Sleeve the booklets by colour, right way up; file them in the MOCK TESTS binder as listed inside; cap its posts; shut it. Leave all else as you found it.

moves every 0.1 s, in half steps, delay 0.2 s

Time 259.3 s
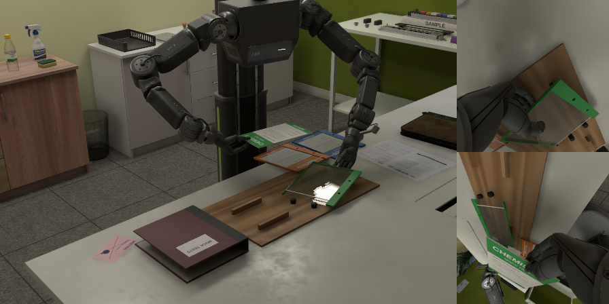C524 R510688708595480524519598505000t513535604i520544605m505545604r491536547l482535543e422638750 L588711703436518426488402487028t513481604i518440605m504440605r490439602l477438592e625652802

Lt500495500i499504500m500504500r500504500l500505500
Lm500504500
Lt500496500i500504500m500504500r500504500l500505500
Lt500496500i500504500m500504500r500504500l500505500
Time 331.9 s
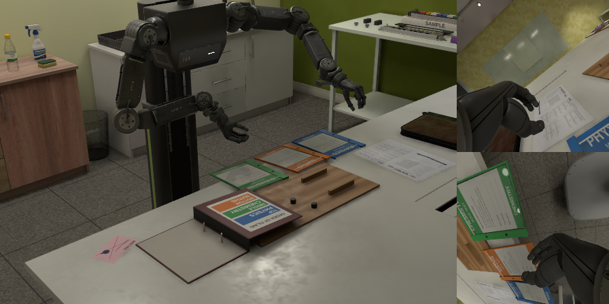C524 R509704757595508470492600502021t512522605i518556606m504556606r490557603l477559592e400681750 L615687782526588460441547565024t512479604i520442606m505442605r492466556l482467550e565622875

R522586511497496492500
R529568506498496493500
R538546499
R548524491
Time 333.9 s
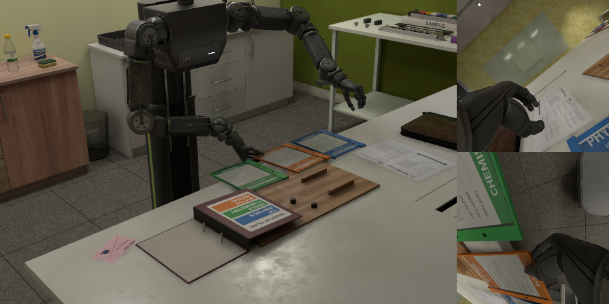C524 R523724757596500471500600500001t512534604i518547606m503548605r489548602l476544592e412685754 L615687782526588460441547565024t512479604i520442606m505442605r492466556l482467550e565622875

R497496500500500497500t508541470 L494498495500502500500t500503500i500497500m500497500
R498486499496500483500e486502522 L478498473494514500500t500505500i500495500m500495500
R498472499492500469500e476504537 L461498447490526502500
R500456500490500465500 L445498429486536504500
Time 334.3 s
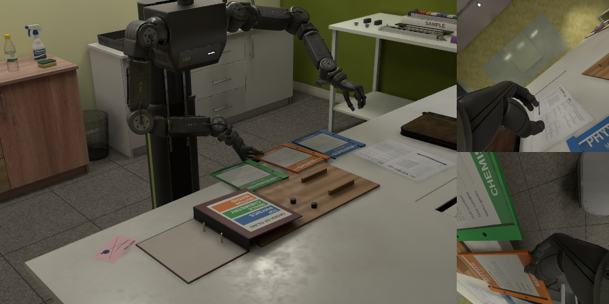C524 R523724757596499471501600499001t513534604i519547606m508547605r489547602l476543592e412685755 L615687782526588460441547566027t512481604i520441606m505440605r492466556l482467550e565622875

R503438500491500471500 L440496419485540502500
R508412497494500479500 L436498418486540504500
R511390494496500486500 L435500417489538504500
R500390482 L433498415492538503500
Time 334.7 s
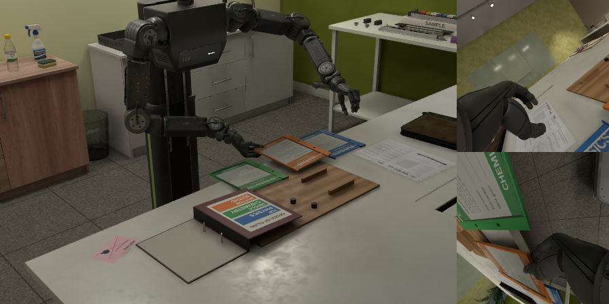C524 R523715757594481472518598494001t514533605i518547606m508547605r490545601l476543592e408685760 L606687769514584448456552573034t512484604i520437606m505437605r492466556l482467550e565628871

R481406467497502495500t506543469m496487493r501496499 L430498413495538503500
R451436447 L426498409499538502500
R427460431495504496500 L420498406502538501500e512526425
R408476423t505543468m503492496 L418496405506536500500
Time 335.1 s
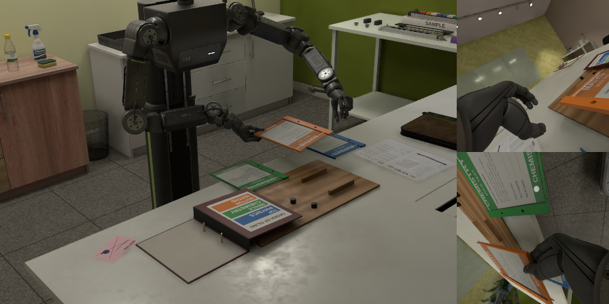C524 R523698753593477472522597493001t514533605i518547606m503546604r490544602l476543592e407684753 L594687754499582443472554579034t512484604i520437606m505437605r492466556l482467550e564641864

R399480421497504497500 L418498405508534499500
R395482422497504497500 L418498405513530498500
R394482424498506496500m500490495 L417498407515526498500
R393480425e398424475 L417496407518520497500e522460392
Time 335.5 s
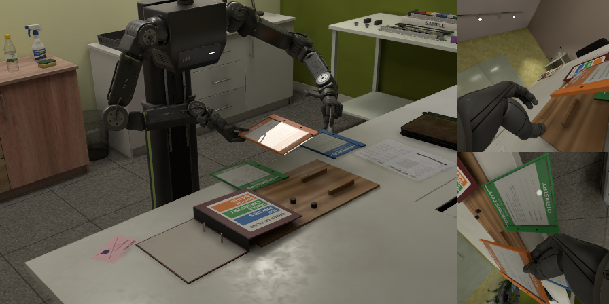C524 R507693739593477470522597491001t515533605i518547606m504546605r490543602l476543592e392677743 L579688737487584448490551585034t512484604i520437606m505437605r492466556l482467550e566644851

R393480425500506497500 L418496408521516494500
R394480424 L418496408523510491500
R395482422497504497500 L417496407525506490500
R399484418496504499500t503542469 L418494405526500491500
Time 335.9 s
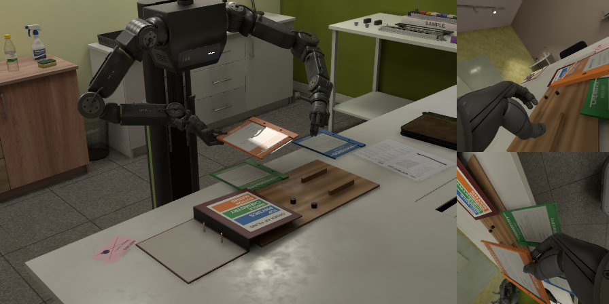C524 R488690725592476468522597491000t515533605i518547606m502545604r490543602l476543592e374663737 L565688720483590460502541591034t512484604i520437606m505437605r492466556l482467550e570638832

R405488415494504500500 L418496405528494490500
R417492407495504503500 L418494405526486488500
R432500401493504505500 L417496407525482487500
R458510392489504509500 L417496407523476486500
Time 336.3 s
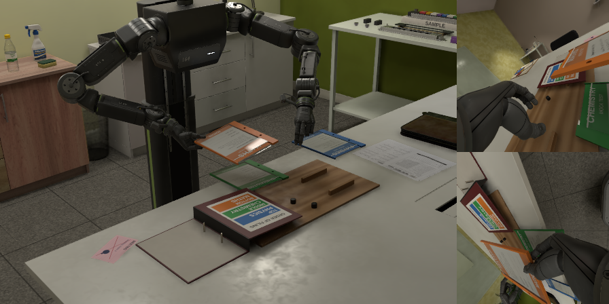C524 R470687710591476467521597489001t514533605i518547606m502545604r490543602l476543592e361645734 L550688703489596475504525597034t512484604i520437606m505437605r492466556l482467550e567632810

R484520388485502511500 L420496412523476486500e411486380
R515526388483500514500 L443496440516482490500e430488413
R538532392481500515500 L471496472508490494500
R559538398481500518500
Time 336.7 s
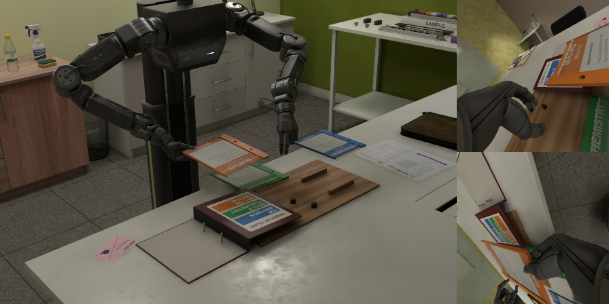C524 R464690691592479467516597482000t514533605i518547606m502545604r490543602l476543592e359638731 L536688687499599489493511599034t512484604i520437606m505437605r492466556l482467550e555631789

R570538410481498518500 L499498504
R552526440485498514500
Rt502542469m502490495r500498499
R507502495
